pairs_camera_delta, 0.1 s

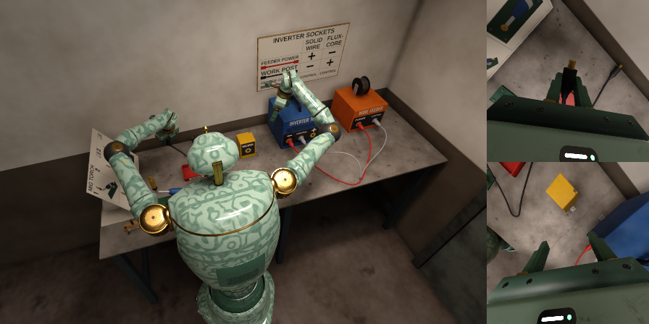R 152 -237 1410, -26 60 76, 26 -72 65, 76. L -393 -103 1468, -26 46 85, 66 -56 50, 23. Base. Camera 2020, -3 -67 -74

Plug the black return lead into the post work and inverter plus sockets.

R: position x=+1 y=+0 z=-1 rotation rx=+0.0 ry=-0.1 rz=+0.1 | L: position x=+27 y=-12 z=+8 rotation rx=+0.5 ry=+1.6 rz=+1.5 grip=-23 | base forward=-1 left=+7 turn_left=+1.8
